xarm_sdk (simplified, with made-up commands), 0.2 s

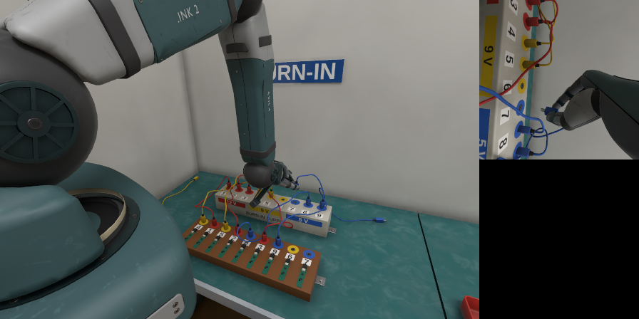R 637 114 133, 67 -34 -66, 58 79 18, 1, tips 17 36 124, 16 57 126, 6 45 63. Base. Camera 62 -236 508, 64 66 -39, 70 -71 -6
arm.set_servo_cartesian([637.0, 114.2, 133.4, 165.1, 46.9, 132.7])
arm.set_gripper_position(5)
arm.move_thumb(16.7, 35.6, 124.3)
arm.move_index(15.9, 57.4, 126.0)
arm.move_middle(6.5, 44.9, 62.8)
base.move(0.0, 0.0, 0.0)

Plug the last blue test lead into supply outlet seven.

arm.set_servo_cartesian([637.1, 114.8, 112.8, 165.0, 46.9, 132.6])
arm.set_gripper_position(0)
arm.move_thumb(16.9, 47.4, 120.8)
arm.move_index(17.5, 46.1, 122.2)
arm.move_middle(6.4, 44.9, 63.4)
